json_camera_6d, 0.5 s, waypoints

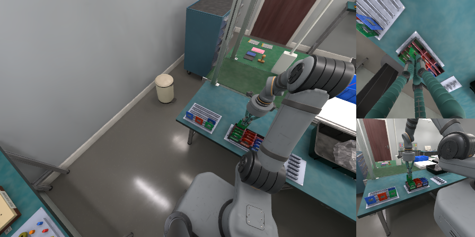R 398 26 793, 0 53 85, 56 -70 44, 5. Base. Camera 1584, 0 -54 -84
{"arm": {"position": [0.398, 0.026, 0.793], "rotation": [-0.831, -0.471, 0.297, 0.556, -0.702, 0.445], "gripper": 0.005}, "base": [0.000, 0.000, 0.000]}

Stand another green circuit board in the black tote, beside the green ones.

{"arm": {"position": [0.397, 0.054, 0.836], "rotation": [-0.831, -0.471, 0.296, 0.556, -0.702, 0.446], "gripper": 0.000}, "base": [0.000, 0.000, 0.000]}
